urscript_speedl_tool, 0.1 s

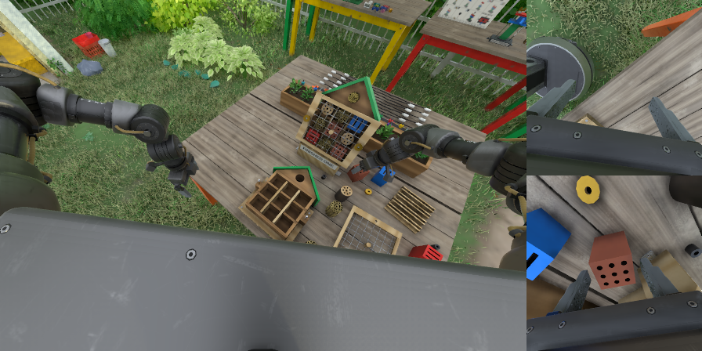R 458 699 417, -7 98 21, -95 0 -31, 75. L -281 616 313, 0 100 0, 6 0 100, 110. Base. Camera 776, 0 88 48, 100 0 0

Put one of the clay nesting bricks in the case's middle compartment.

speedl(in_tool([0.000, 0.000, 0.000, 0.00, 0.00, 0.00]), a=5) # right
rq_move(154) # right
speedl(in_tool([0.000, 0.000, 0.000, 0.00, 0.00, 0.00]), a=5) # left
rq_move(0) # left
set_base([0.000, 0.000, 0.00])
